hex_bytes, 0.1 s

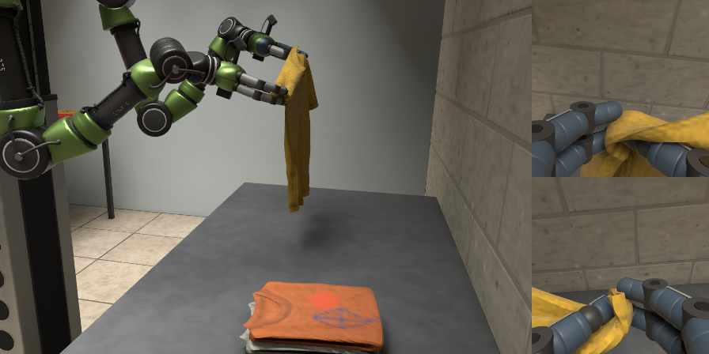R 31 78 959, 93 31 -19, -20 0 -98, 0, tips 0 -7 143, 12 6 145, -12 7 145. L 98 6 1280, 93 31 -20, -21 0 -98, 0, tips 0 4 141, 12 -7 144, -12 -8 144. Base. Camera 1268, 0 26 97, 100 -1 0

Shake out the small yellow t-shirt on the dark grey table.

79A8037B1800800800FFF80080080080080080080080080079C8057B1800800800FFF800800800800800800800800800800800800
